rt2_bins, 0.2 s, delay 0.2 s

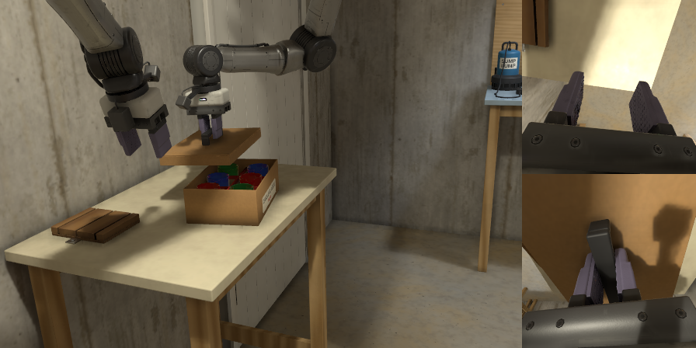R 339 -50 156, -3 -2 -100, 98 17 -4, 17. L 258 297 214, 1 -31 -95, -100 -3 0, 55. Base. Camera -323 1009 426, 43 -85 -29, -90 -44 -5

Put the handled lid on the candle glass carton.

0 104 147 122 127 129 131 255 128 128 128 128 128 128 105 128 128 128
